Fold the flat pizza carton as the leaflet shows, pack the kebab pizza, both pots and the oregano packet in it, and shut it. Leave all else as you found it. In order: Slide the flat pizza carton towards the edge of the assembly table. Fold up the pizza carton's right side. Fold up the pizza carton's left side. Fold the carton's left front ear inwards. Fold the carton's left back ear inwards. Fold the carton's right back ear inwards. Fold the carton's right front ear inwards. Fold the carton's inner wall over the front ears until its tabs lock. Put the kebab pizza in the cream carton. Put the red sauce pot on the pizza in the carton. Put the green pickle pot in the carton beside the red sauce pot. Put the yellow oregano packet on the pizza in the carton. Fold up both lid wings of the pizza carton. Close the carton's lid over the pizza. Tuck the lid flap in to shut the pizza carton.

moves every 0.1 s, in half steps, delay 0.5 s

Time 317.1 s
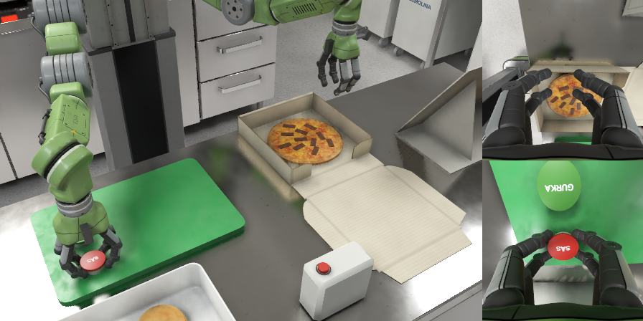C539 R434690401500600500587500550028t519478647i518522647m482524647r482477647e414630476 L568667530500600500549500413033t518525647i518475647m482474647r482525647e507628571

R499436503
R500458500
hold
R499498503
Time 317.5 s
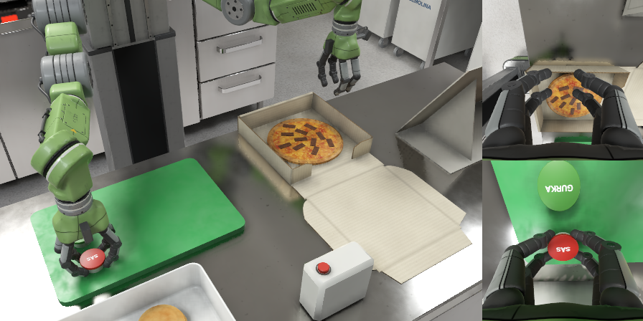C539 R434688401500600500587500550022t519482646i518519645m482522646r482480646e414630476 L568667530500600500549500413033t518525647i518475647m482474647r482525647e507628571

hold
R505498507
R532498531
R564498556
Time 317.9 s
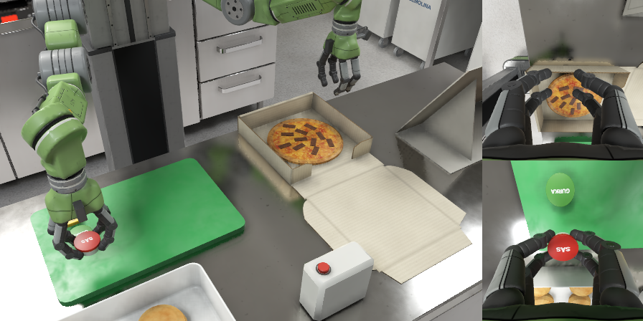C539 R434676401500600500587500550022t519482646i518519645m482522646r482480646e415627474 L568667530500600500549500413033t518525647i518475647m482474647r482525647e507628571

R579498570
R582496573
R582498571
R581498569502498499500
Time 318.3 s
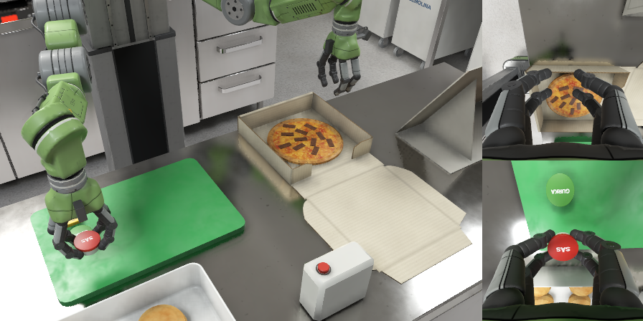C539 R434676401500600500587500550022t519482646i518519645m482522646r482480646e415627475 L568667530500600500549500413033t518525647i518475647m482474647r482525647e507628571

R581498569
R579498570
R579496570
R579498570
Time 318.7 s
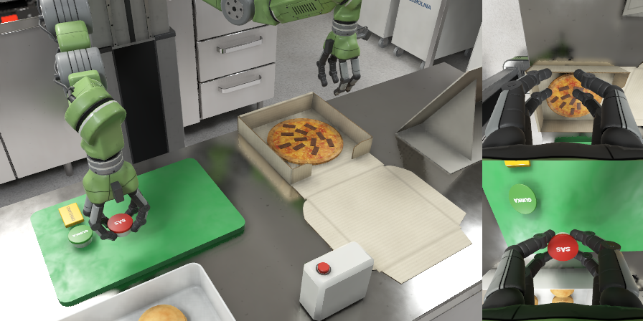C539 R452675416500600499587501550022t519482646i518519645m482522646r482480646e422633485 L568667530500600500549500413033t518525647i518475647m482474647r482525647e507628571

R581498569
R581498569
R579496570
R579498570
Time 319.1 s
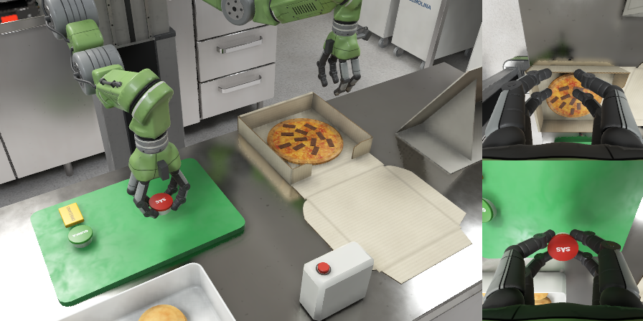C539 R467675428499600500586501551022t519482646i518519645m482522646r482480646e427634491 L568667530500600500549500413033t518525647i518475647m482474647r482525647e507628571

R579498570
R579496570
R579496570
R579498568
